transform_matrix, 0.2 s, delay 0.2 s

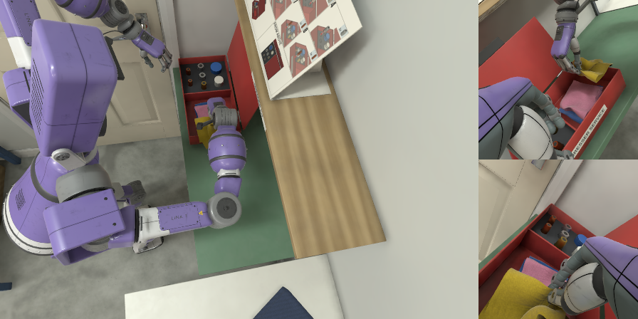R 505 108 115, 1 5 -100, 26 96 5, 0, tips 18 47 123, 23 56 126, 6 49 125, -13 47 122. L 377 331 213, 4 -3 -100, -75 65 -5, 31, tips 15 -24 124, 21 -69 125, 4 -70 125, -13 -70 122. Base. Camera 259 -389 1113, 24 28 -93, 89 -43 11
right matrix: -0.966 0.260 0.010 0.505 0.260 0.964 0.052 0.108 0.004 0.053 -0.999 0.115; gripper: 0.000; thumb: 0.018 0.047 0.123; index: 0.023 0.056 0.126; middle: 0.006 0.049 0.125; ring: -0.013 0.047 0.122
left matrix: -0.655 -0.755 0.042 0.377 -0.756 0.654 -0.031 0.331 -0.004 -0.052 -0.999 0.213; gripper: 0.031; thumb: 0.015 -0.024 0.124; index: 0.021 -0.069 0.125; middle: 0.004 -0.070 0.125; ring: -0.013 -0.070 0.122
base: 0.000 0.000 0.000

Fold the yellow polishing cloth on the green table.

right matrix: -0.966 0.260 0.015 0.516 0.260 0.964 0.052 0.144 -0.001 0.054 -0.999 0.093; thumb: 0.021 0.081 0.102; index: 0.019 0.032 0.114; middle: 0.005 0.039 0.119
left matrix: -0.655 -0.755 0.041 0.377 -0.756 0.654 -0.032 0.331 -0.003 -0.052 -0.999 0.213
